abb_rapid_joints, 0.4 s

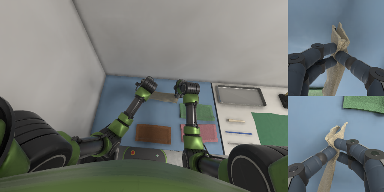R joints -3 -1 105 9 -60 166, 537 -186 961, 7 0 -100, -96 -26 -7, 0, tips 0 -8 145, 12 6 146, -12 7 146. L joints -29 6 96 -23 -64 -147, 538 19 961, 7 0 -100, 100 2 7, 0, tips 0 8 144, 12 -7 145, -12 -5 146. Torso joints 772. Base. Head 6 63. Camera 96 6 1758, 45 5 -89, 10 -99 0
T_ROB_R: MoveAbsJ [-2.7,-1.3,104.6,8.9,-60.0,166.0], vmax, fine, tool0;
T_ROB_R: g_MoveTo 0.0;
T_ROB_R: Set_thumb [0.0,-8.2,145.1];
T_ROB_R: Set_index [11.5,5.6,146.5];
T_ROB_R: Set_middle [-11.5,6.7,146.1];
T_ROB_L: MoveAbsJ [-28.8,6.3,95.6,-22.8,-63.7,-146.8], vmax, fine, tool0;
T_ROB_L: g_MoveTo 0.0;
T_ROB_L: Set_thumb [0.0,7.9,143.6];
T_ROB_L: Set_index [11.5,-7.0,145.4];
T_ROB_L: Set_middle [-11.5,-4.7,145.8];
Set_torso [772.1];
Set_base [0.0,0.0,0.0];
Set_head [5.8,63.0];

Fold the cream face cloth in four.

T_ROB_R: Set_thumb [0.0,22.8,124.7];
T_ROB_R: Set_index [11.5,-19.1,132.7];
T_ROB_R: Set_middle [-11.5,-16.7,132.6];
T_ROB_L: Set_thumb [0.0,-19.0,126.7];
T_ROB_L: Set_index [11.5,14.5,133.5];
T_ROB_L: Set_middle [-11.5,18.1,132.9];
Set_head [5.9,63.0];
